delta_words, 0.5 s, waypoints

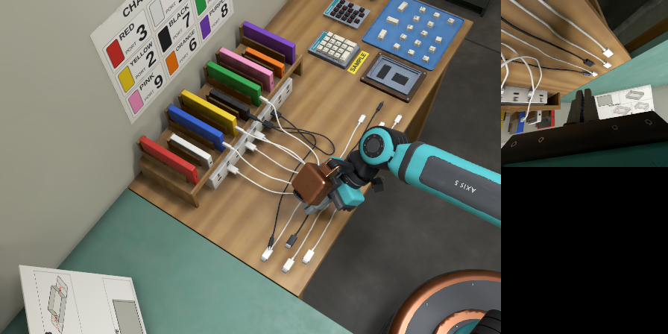R 64 1090 498, -67 70 -24, 34 0 -94, 3. Camera 1199, -6 87 49, 100 6 0

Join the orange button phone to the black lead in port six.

R left 75 down 39 near 5 tipnear 3 ccw 35 tipleft 3 open 10
